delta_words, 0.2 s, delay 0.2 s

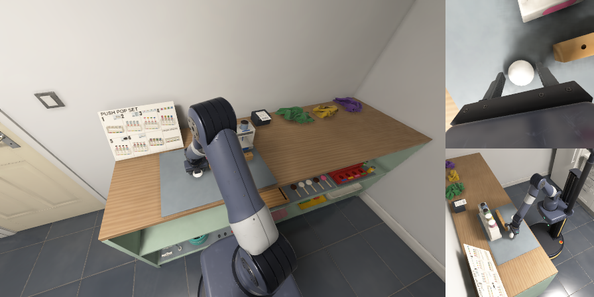R -144 709 513, -8 96 25, 96 0 30, 68. Base. Head -17 46. Camera 743, 0 72 70, 100 0 0

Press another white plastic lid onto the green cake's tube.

R down 9 B500500500
